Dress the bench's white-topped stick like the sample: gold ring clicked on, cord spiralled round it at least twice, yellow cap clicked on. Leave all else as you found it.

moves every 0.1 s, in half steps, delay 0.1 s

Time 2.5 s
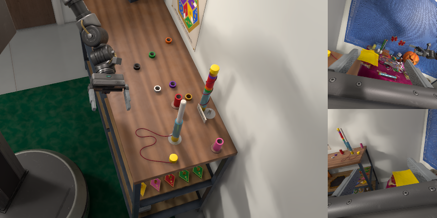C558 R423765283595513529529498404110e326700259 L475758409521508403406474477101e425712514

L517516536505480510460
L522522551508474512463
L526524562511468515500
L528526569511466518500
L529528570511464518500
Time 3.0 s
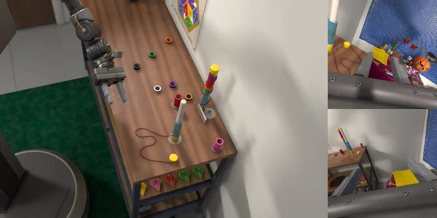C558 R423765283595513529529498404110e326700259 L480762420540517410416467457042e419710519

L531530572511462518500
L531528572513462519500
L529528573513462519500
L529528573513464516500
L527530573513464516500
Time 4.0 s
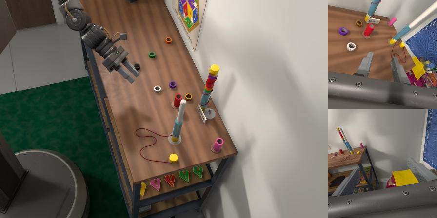C558 R423765283595513529529498404110e326700259 L494775456574550455471463412042e407705525

L524528576513464519500
L522528575513462519500
L521528576514462517500
L521528574514464517500
L522526575514464517500
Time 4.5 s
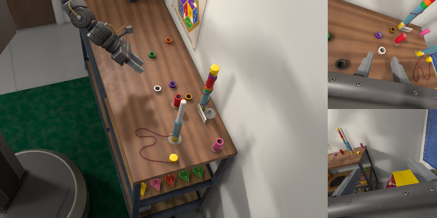C558 R423765283595513529529498404110e326700259 L500781475574565485505471404042e408705525

L521526574511464518500
L520526575511462518500
L520526575513462519500
L518526574513464519500
L518524574513464519500e524520478
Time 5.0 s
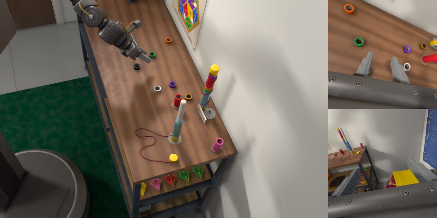C558 R423765283595513529529498404110e326700259 L505788494564576514539484409042e412708522

L515526568513466516500
L514526560511470515500
L512526547508476512500
L510524535505482510500
L506520521503490505500
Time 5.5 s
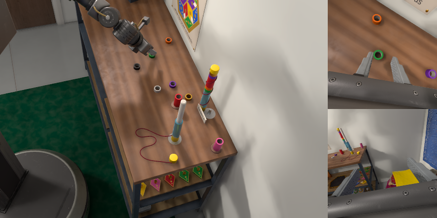C558 R423765283595513529529498404110e326700259 L509794509547581535561498421042e419713516

L504512511
L502508504
hold
hold
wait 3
L498504499
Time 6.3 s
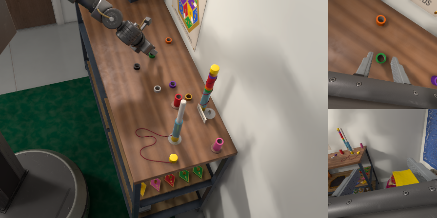C558 R423765283595513529529498404110e326700259 L510796511545581537564500423042e421714514

hold
L500504500
hold
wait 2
L502510501
L503518503
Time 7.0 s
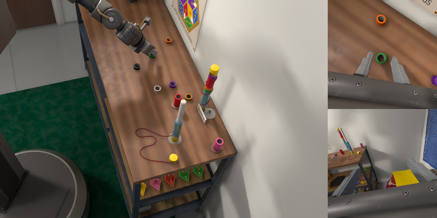C558 R423765283595513529529498404110e326700259 L510796511545581537564500423042e421714514

L506532505500498500500
L510540506
L510536506
L506524505
L502512501
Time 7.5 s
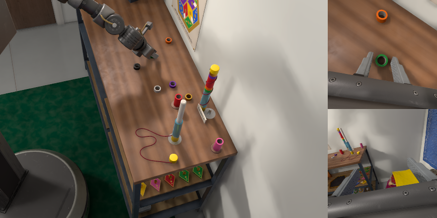C558 R423766283595513529529498404110e325700259 L511803513545581538564500424042e424717510

hold
L500504500
L502502501500500500497
L502504501
hold
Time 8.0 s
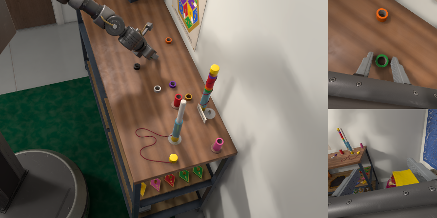C558 R423765283595513529529498404110e326700259 L512804513545581538564500423042e425717509

L500504500500500500497
hold
L500502500500500500497
hold
L500502500500500500497
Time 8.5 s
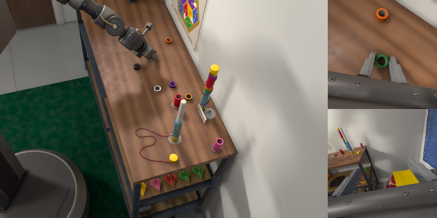C558 R423765283595513529529498404110e326700259 L512804513545581538564500423033e425717509

hold
L500502500500500500497
hold
hold
L500502500
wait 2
L498496499
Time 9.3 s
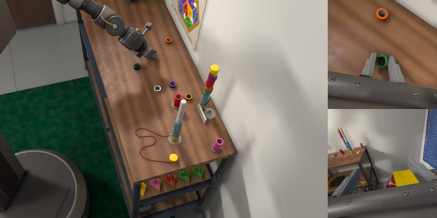C558 R423765283595513529529498404110e326700259 L511804513545581538564500423028e425717509

L497488497
L497476492500502500500
L496464483500504500500
L499450467500506500500
L502438452500510500500e486488517
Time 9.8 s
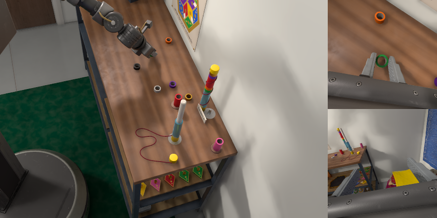C558 R423765283595513529529498404110e326700259 L511798510545581537563500422028e423716512

L508434430500516500500
L512432415500522500500
L516434405500524500500
L520432401500526500500
L521432396500526500500
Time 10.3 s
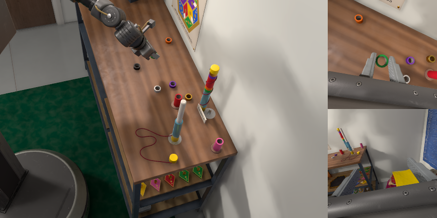C558 R423765283595513529529498404110e326700259 L513781491551581529550500413028e422714514

L519434395500526500500e514536454
L519436395500526500500e511552433
L518434394500528500500e510566403
L519432395500526500500e512576367
L519434395500526500500
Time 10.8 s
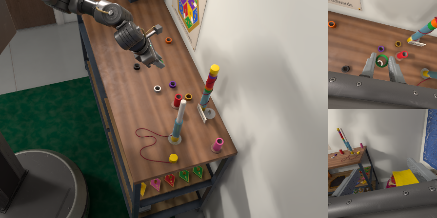C558 R423765283595513529529498404110e326700259 L518763465556581517529500404028e426723502

L519436392500526500500
L518436394500526500500
L516436392500526500500
L515436394500526500500
L518440397500524500500
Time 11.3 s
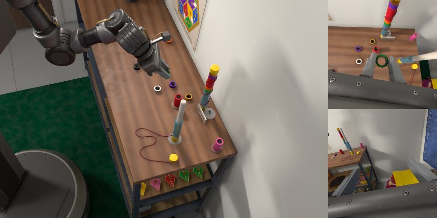C558 R423766283595513529529498404110e326700259 L522746439559581504506500400028e430737455

L517450401500522500500
L515464410502516501500
L514478417500512500500
L512490434
L510500448500504500500
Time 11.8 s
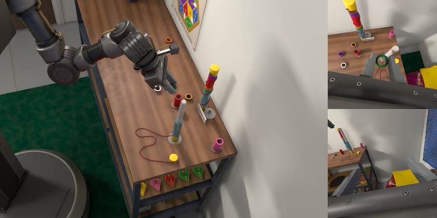C558 R423766283595513529529498404110e326700259 L526735416558581495491500400028e438732432

L506506466
L503506479
L502504491
hold
hold
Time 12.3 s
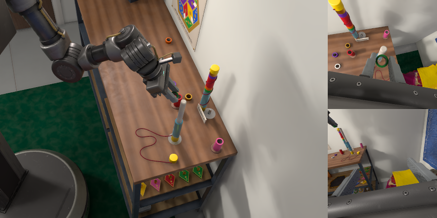C558 R423766283595513529529498404110e326700259 L527736409558581495490500400028e441731434

L500504500
hold
L506504500
L517504499
L532504496
L544506495
L541512496497502500500
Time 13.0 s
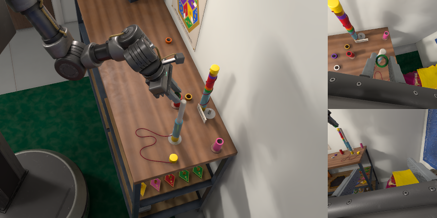C558 R423765283595513529529498404110e326700259 L530736409558581495490500400028e445730436

L525520498
L508532499
L501544498
L498564499
L500580500500500500500
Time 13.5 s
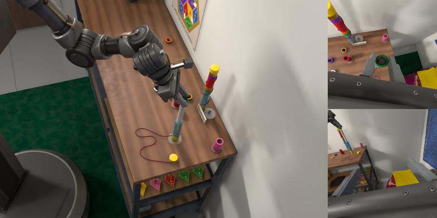C558 R423766283595513529529498404110e326700259 L535741408558581493490499401028e452727449

L500592500
L500594500
L500588500
L500580500
L500558500
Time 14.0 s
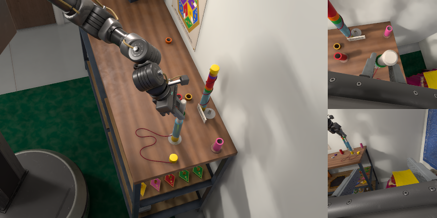C558 R423765283595513529529498404110e326700259 L535762408558581494490500401029e459719472

L498536499500500500500
L498516499500500500513
hold
L500504500
hold
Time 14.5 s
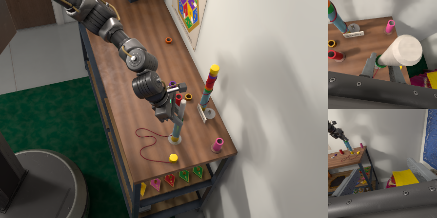C558 R423765283595513529529498404110e326700259 L535770408558581494490500401035e460718474

L501502498
hold
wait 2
L492502501
L480502501
L461504508
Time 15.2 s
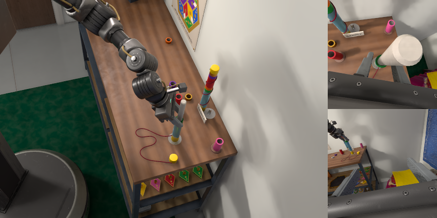C558 R423766283595513529529498404110e326700259 L535770408558581494490500401042e460718474

L450504518500498500500
L449510538500496500500
L460514561500492500500
L480520591500488500500e465494568
L495522610501484498500e467486572
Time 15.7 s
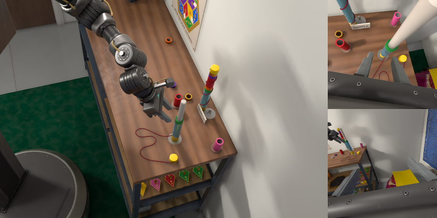C558 R423766283595513529529498404110e326700259 L524771415558581495492500400042e454719483

L504526620501484498500e468480573
L505526623501482498500
L505526623498482499500
L506524624498482499500
L506526624501482498500
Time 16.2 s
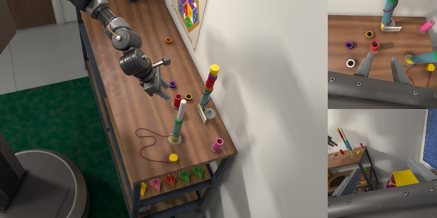C558 R423765283595513529529498404110e326700259 L524777444559581504507500400042e446714501

L505526626501482498500
L506526624501482498500
L508524626500482500500
L503526622500484500500
L503524625501484498500
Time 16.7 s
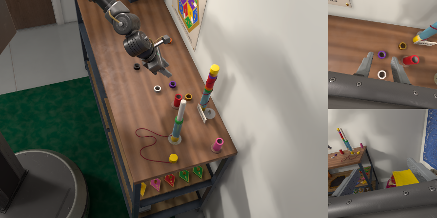C558 R423765283595513529529498404110e326700259 L526782475559580513522500402042e441706513

L503526625501482498500e482480527
L506524624501482498500e486486519
L505526623501482498500
L505524623501482498500
L503524622500482500500
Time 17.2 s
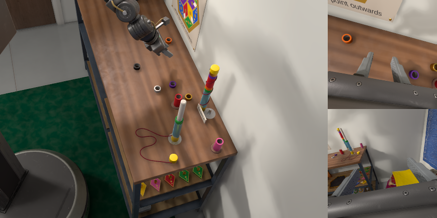C558 R423765283595513529529498404110e326700259 L527788506557579522536500407042e437702519

L504526617500484500500
L506528600501486498500
L505528576501488498500
L503524545
L503516521
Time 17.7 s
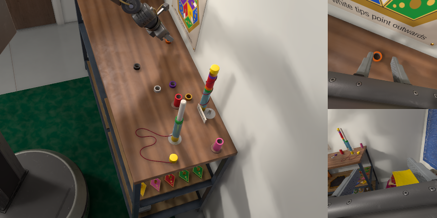C558 R423765283595513529529498404110e326700259 L529794532554579529548500412042e439702518

L500512506
L502504501
hold
hold
hold
L503510500
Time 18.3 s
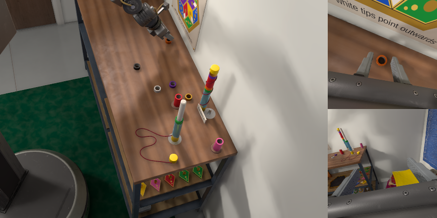C558 R423765283595513529529498404110e326700259 L529796535554579530549500413042e440704516

L504518498
L504530498
L506536500
L507534501
L504524501
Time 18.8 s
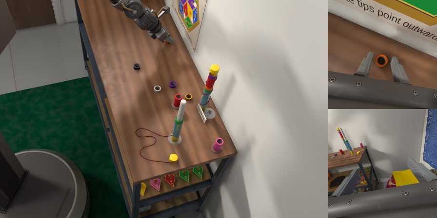C558 R423765283595513529529498404110e326700259 L530802535554579530549500413042e443707512

L503512503
hold
hold
L500502500500498500497
L500504500
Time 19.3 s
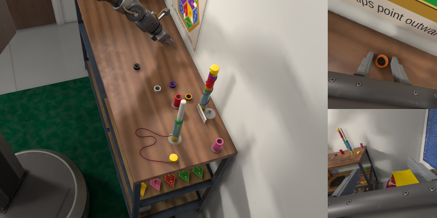C558 R423765283595513529529498404110e326700259 L530804535554579530549500413042e445709508

hold
L502504501500500500497
hold
L500502500500500500497
L500502500
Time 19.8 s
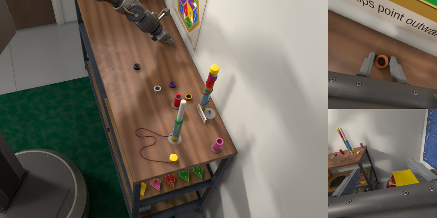C558 R423765283595513529529498404110e326700259 L530804535554579530549500413032e445709508

L502502501500500500497
hold
L500504500500500500497
hold
hold
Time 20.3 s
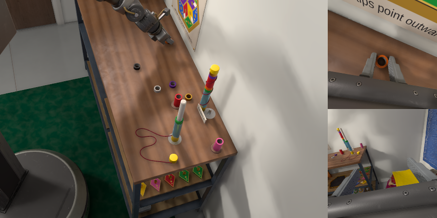C558 R423765283595513529529498404110e326700259 L531804535554579531549500413028e445709508

L498496499
L497486497
L495468490500502500500
L491454479500504500500
L494440458500506497500
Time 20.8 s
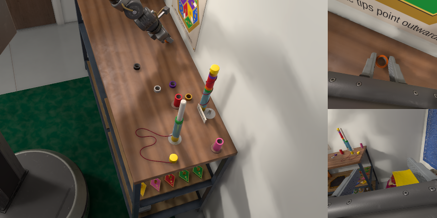C558 R423766283595513529529498404110e326700259 L530800534554579530549500413028e443707512

L498438435498510499500
L502438412500514500500
L508440399500516500500
L508444390500516500500e499486510
L509444389500518500500
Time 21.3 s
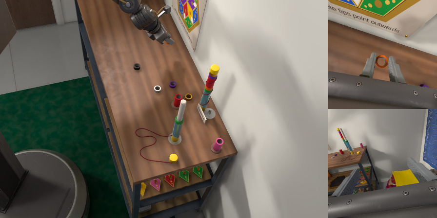C558 R423765283595513529529498404110e325700259 L530784515557578525540500408028e438698522

L509444389500518500500
L509444389500518500500
L508444387499518502500
L509444389499518502500
L509444389500518500500
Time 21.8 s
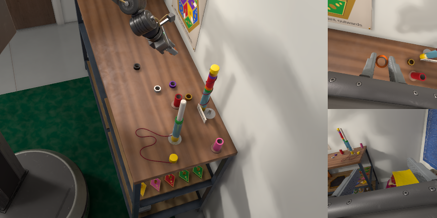C558 R423765283595513529529498404110e326700259 L531769487560578516526500403028e441698520

L508444387500516500500
L508444387500516500500
L509444389500518500500
L509444389500518500500
L509444389499518502500
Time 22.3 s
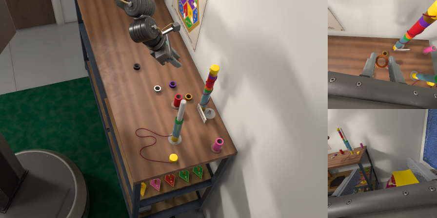C558 R423765283595513529529498404110e326700259 L533754459562578507511500401028e450703510

L506446389499516502500
L506446389500516500500e581494409
L507450395500516500500e597446433
L507456406500516500500e605400458
L505464415500512503500e598392460
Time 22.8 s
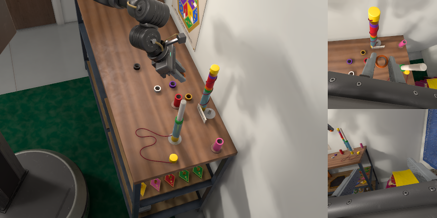C558 R423766283595513529529498404110e326700259 L535740432563578498497500400028e467703491

L505474415500510503500e582408444
L504484416500508503500e563434436
L505496425e545456439
L502502443e531470452
L502506464e519480469
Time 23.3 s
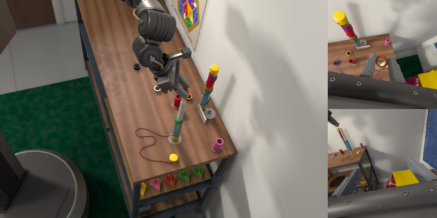C558 R423766283595513529529498404110e326700259 L536735412562578494490500400028e485684478

L502506483e510488482
Le505494494
hold
L500502500
hold
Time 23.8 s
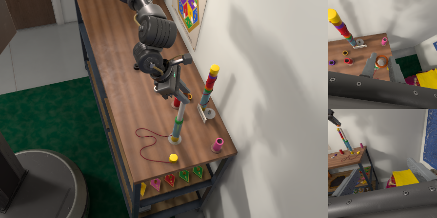C558 R423765283595513529529498404110e326700259 L536735408561579494490500401028e488681474

hold
L500506500
L500510500e503490503
L498516499e505488504
L498522499501502498500e503490505
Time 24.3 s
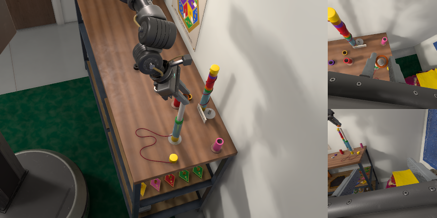C558 R423765283595513529529498404110e325700259 L536736408562579494490500401028e488681474

L497538500
L500550500
L500570500
L500580500e477540514
L500588500
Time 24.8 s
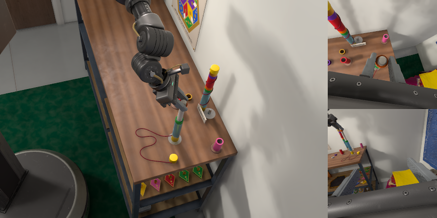C558 R423765283595513529529498404110e326700259 L536748408562578494489501401028e486684475

L500586500
L500574500
L500558500
L500536500
L500520500497500500514
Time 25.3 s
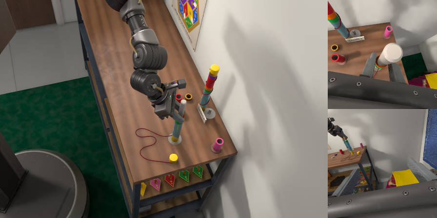C558 R423765283595513529529498404110e326700259 L536765408562578494489501401028e482691476

hold
L500504500500500500500
hold
hold
hold
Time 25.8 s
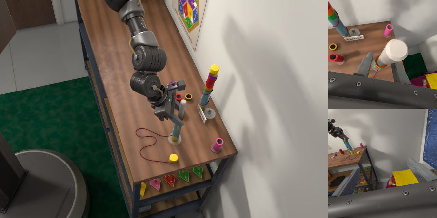C558 R423766283595513529529498404110e326700259 L536767408562578494489500401042e482692476

L493502502
L485502503
L471504506
L462506510
L459516526500502500500
L463524542
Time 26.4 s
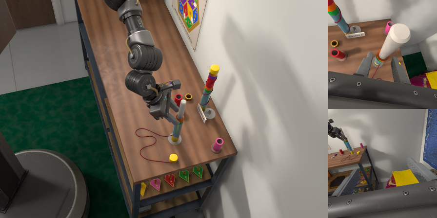C558 R423766283595513529529498404110e326700259 L531767409562578493489500401042e480693478

L481534565500504503500
L497540582500506503500
L517542599500506503500
L526542604499506502500
L533540603499506502500
